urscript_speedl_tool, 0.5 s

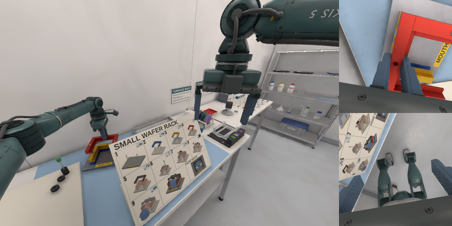R 136 144 271, 0 100 0, 98 0 -21, 110. L -376 410 534, 1 100 0, 25 0 -97, 17. Base. Camera 520, 0 44 90, 100 0 0

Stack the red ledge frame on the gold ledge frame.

speedl(in_tool([0.000, 0.000, 0.000, 0.00, 0.00, 0.00]), a=5) # right
rq_move(0) # right
speedl(in_tool([0.000, -0.001, 0.008, 0.00, 0.00, 0.00]), a=5) # left
rq_move(255) # left
set_base([0.000, 0.000, 0.000])
